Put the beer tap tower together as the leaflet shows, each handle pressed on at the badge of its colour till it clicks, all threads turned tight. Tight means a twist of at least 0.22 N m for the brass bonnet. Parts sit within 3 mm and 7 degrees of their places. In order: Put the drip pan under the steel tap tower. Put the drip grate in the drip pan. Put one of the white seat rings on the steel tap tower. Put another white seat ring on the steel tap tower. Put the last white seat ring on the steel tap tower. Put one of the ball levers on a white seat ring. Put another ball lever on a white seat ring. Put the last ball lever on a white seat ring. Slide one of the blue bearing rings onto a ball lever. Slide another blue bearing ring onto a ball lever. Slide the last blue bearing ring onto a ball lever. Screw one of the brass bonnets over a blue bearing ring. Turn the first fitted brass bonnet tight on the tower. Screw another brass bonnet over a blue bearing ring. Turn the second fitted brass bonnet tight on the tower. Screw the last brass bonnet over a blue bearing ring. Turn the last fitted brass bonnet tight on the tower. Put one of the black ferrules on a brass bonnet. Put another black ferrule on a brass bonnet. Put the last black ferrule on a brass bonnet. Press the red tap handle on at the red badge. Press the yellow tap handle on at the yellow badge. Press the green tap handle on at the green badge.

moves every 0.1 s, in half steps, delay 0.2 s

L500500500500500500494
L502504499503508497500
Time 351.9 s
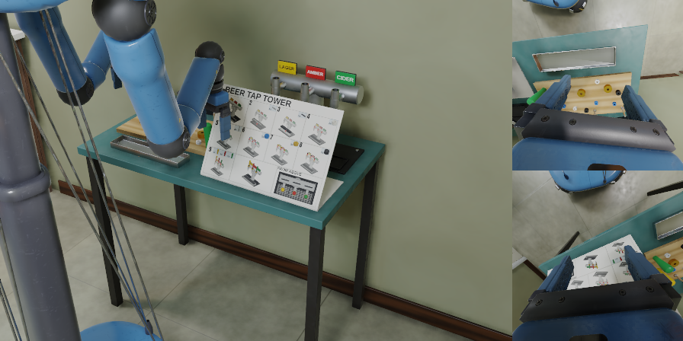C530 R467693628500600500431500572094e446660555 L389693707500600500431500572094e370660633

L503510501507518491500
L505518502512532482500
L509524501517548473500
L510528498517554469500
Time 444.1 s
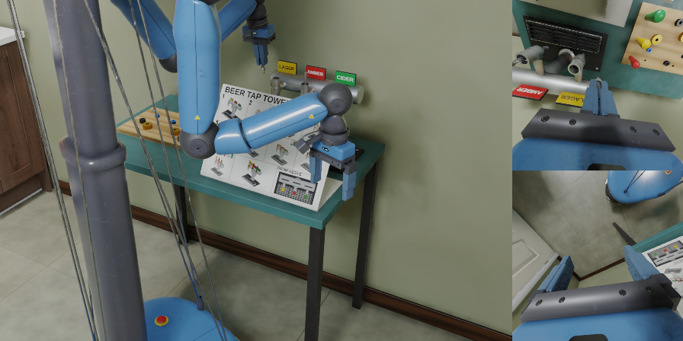C530 R543691547502600500435501576094e466656548 L503670709511599511413504550007e439645658

L534490479493500504500
L522496487496500502500
L512500492
L504500496
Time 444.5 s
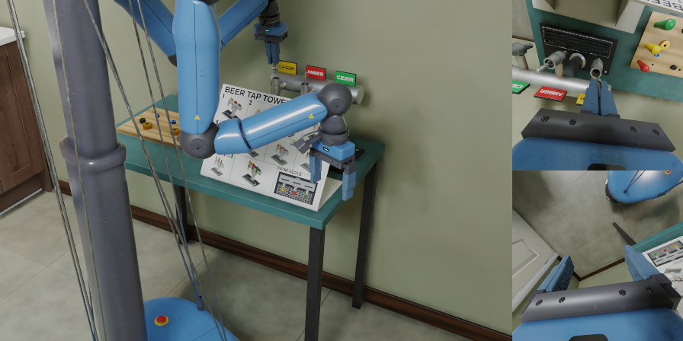C530 R543691547502600500435501576094e466656548 L513667702511599507413506549007e445642658

hold
hold
hold
hold
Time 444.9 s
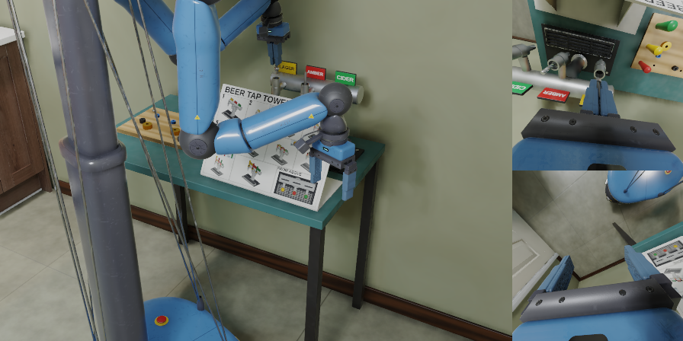C530 R543691547502600500435501576094e466656548 L514667701511599507413506549007e446641658

L500510500497500504500
L500520500495500507500
L501524502492500511500
L500524500492500511500
L500524500494500510500
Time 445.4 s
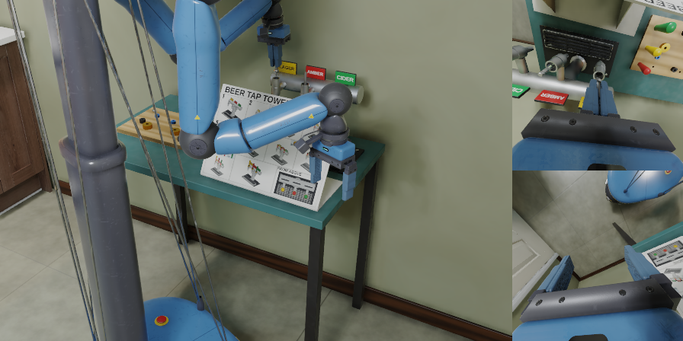C530 R543691547502600500435501576094e466656548 L514669701508600505413504549007e447641658

L498522501496500506500
L497512499497500504500
hold
hold
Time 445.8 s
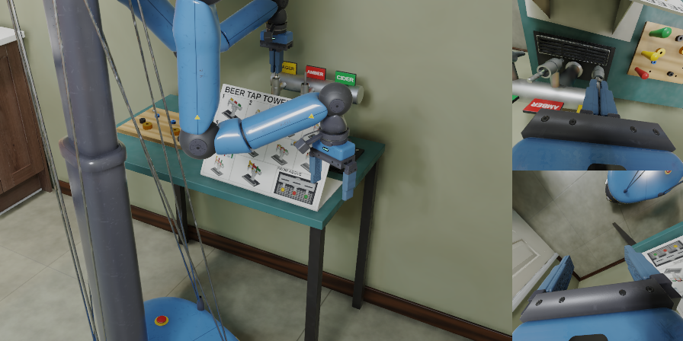C530 R543691547502600500435501576094e466656548 L514674701501600500413501549007e449639660

hold
L500506500
L500512500
L500514500
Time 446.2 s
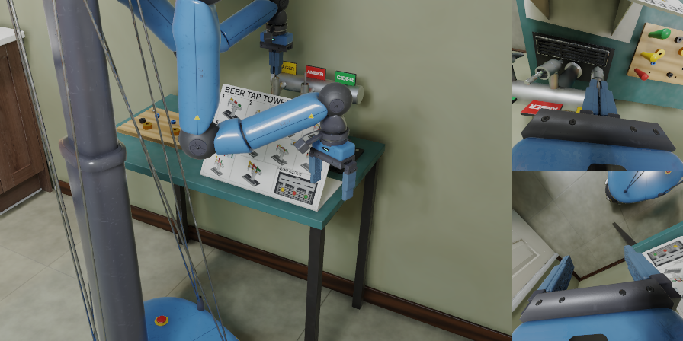C530 R543691547502600500435501576094e466656548 L514675701500600500413500549007e449639660

L500514500
hold
L500502500
hold
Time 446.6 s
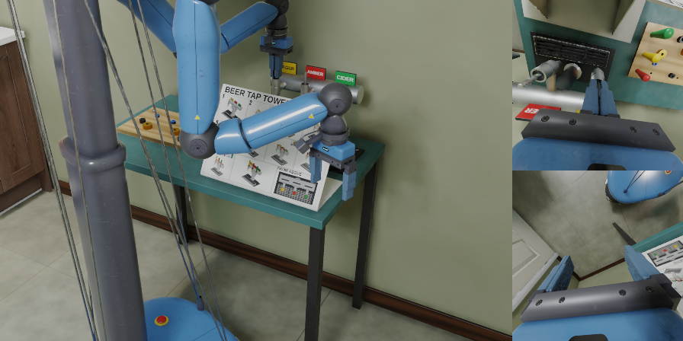C530 R543691547502600500435501576094e466656548 L514678701500600499413500549007e449639660

hold
L500500500500500500525
hold
hold
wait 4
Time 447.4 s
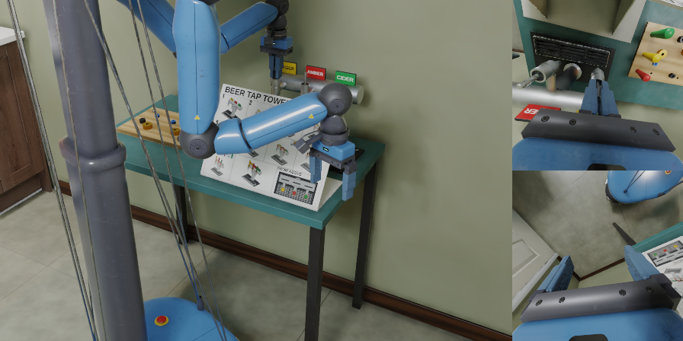C530 R543691547502600500435501576094e466656548 L514678701500600500413500549017e449639660

hold
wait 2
L503482505
L504466513502500499500
L507462528504498498500
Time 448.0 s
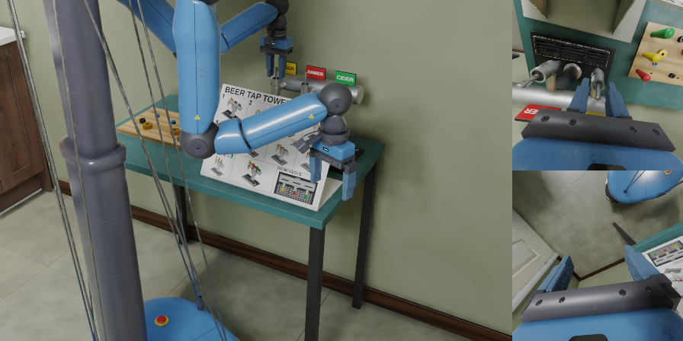C530 R543691547502600500435501576094e466656548 L514678701500600499413500549032e449639660

L505468538504496498500
L488480548502496499500
L465492560502496499500
L439504570504494498500
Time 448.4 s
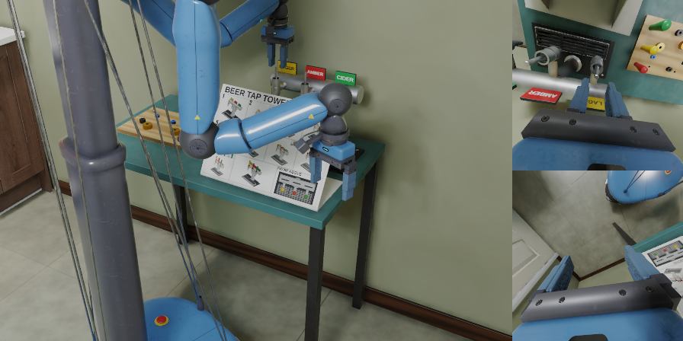C530 R543691547502600500435501576094e466656548 L515671708501600502412500548032e451636663

L417512577504494498500
L405518574502494499500
L400522572502494499500
L399528566500494500500
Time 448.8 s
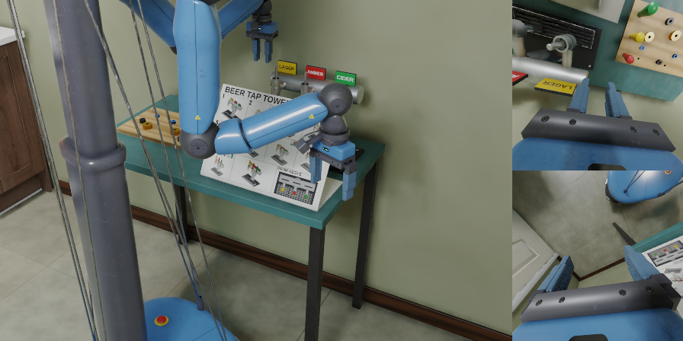C530 R543691547502600500435501576094e466656548 L503672722502600503410500544032e445637669

L397530562501494502500
L395534559501494502500
L393536555
L392536553498496501500
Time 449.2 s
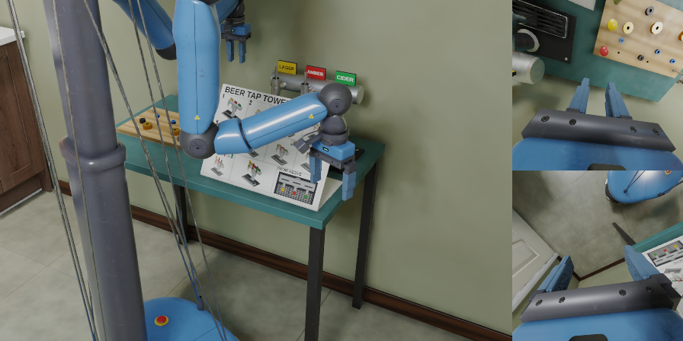C530 R543691547502600500435501576094e466656548 L478678738502600504408500540032e434641672

L392536549
L392538547
L390536548499502503500
L390532548499506503500
